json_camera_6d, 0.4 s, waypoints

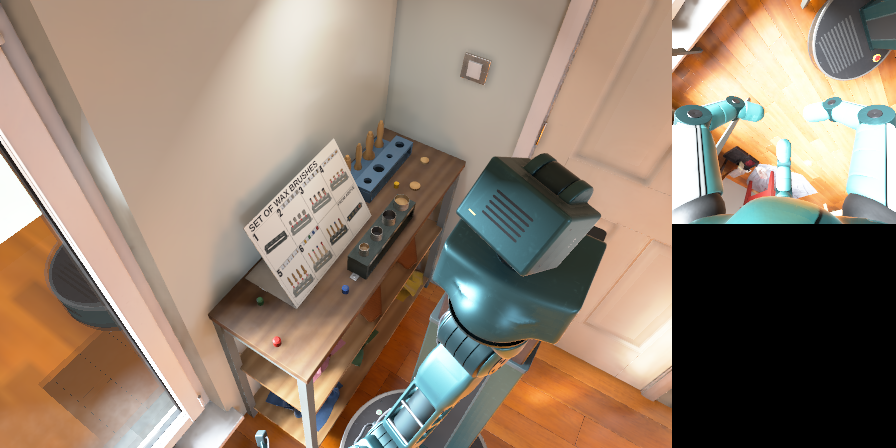R -110 545 959, -1 64 77, 98 14 -11, 49, tips 0 -33 138, 28 16 137, -28 16 137. Base. Camera 1233, 1 -64 -77
{"arm": {"position": [-0.110, 0.545, 0.959], "rotation": [0.176, -0.756, 0.631, 0.984, 0.140, -0.107], "gripper": 0.049, "thumb": [0.000, -0.033, 0.138], "index": [0.028, 0.016, 0.137], "middle": [-0.028, 0.016, 0.137]}, "base": [0.000, 0.000, 0.000]}

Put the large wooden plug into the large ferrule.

{"arm": {"position": [-0.110, 0.545, 0.959], "rotation": [0.176, -0.755, 0.632, 0.984, 0.140, -0.108], "gripper": 0.049, "thumb": [0.000, -0.034, 0.137], "index": [0.028, 0.016, 0.137], "middle": [-0.028, 0.016, 0.137]}, "base": [-0.017, 0.000, 0.003]}
